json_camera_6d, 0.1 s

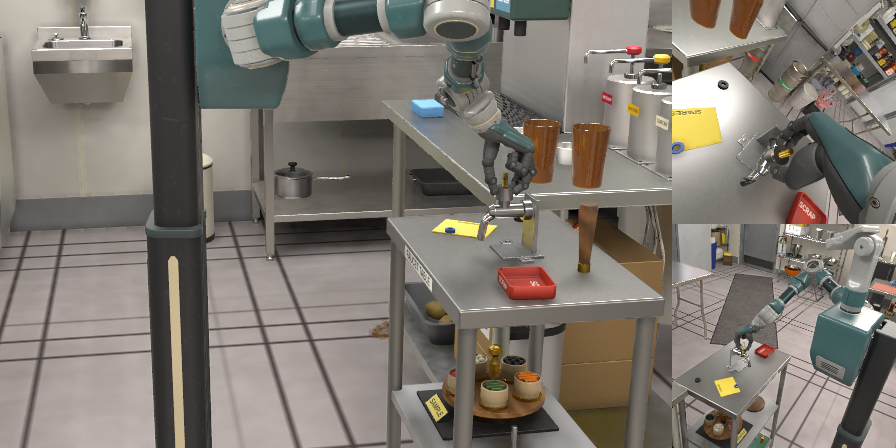R 312 -68 1990, -1 96 27, 94 -8 32, 25, tips 16 26 124, 24 66 125, 6 64 124, -10 42 56, -22 42 51. Base. Camera 652, 1 -96 -30
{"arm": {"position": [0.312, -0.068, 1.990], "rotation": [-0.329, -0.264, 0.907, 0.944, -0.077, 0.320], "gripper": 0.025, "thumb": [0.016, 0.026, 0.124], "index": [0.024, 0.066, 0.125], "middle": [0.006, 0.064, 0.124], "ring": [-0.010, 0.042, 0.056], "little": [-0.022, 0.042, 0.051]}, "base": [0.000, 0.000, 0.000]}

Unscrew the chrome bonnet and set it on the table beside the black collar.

{"arm": {"position": [0.311, -0.068, 1.990], "rotation": [-0.605, -0.238, 0.760, 0.796, -0.168, 0.581], "gripper": 0.010, "thumb": [0.017, 0.040, 0.120], "index": [0.023, 0.060, 0.124], "middle": [0.006, 0.062, 0.123], "ring": [-0.010, 0.043, 0.056], "little": [-0.021, 0.041, 0.051]}, "base": [0.000, 0.000, 0.000]}
